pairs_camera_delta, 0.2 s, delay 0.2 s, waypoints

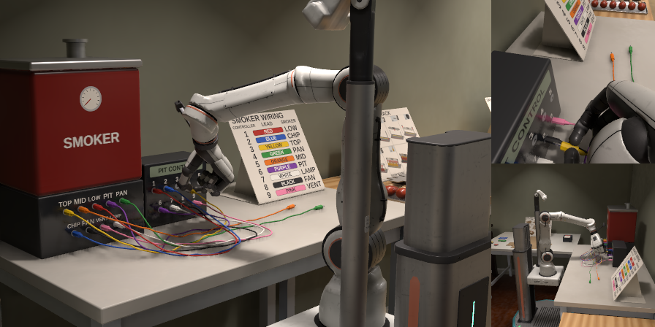R -149 81 1887, -52 77 38, 72 15 67, 0, tips 24 51 155, 26 78 157, 9 64 90, -15 61 80, -32 59 73. Base. Camera 522, 0 -98 -18

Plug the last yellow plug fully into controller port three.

position x=-12 y=-5 z=+10 rotation rx=-3.5 ry=-2.4 rz=-3.9 thumb thumb_x=+1 thumb_y=+4 thumb_z=-2 index index_x=+1 index_y=-4 index_z=-2 middle middle_x=+0 middle_y=-1 middle_z=-1 ring ring_x=+0 ring_y=+1 ring_z=+0 little little_x=+1 little_y=+0 little_z=+0 | base forward=+0 left=+0 turn_left=+0.0
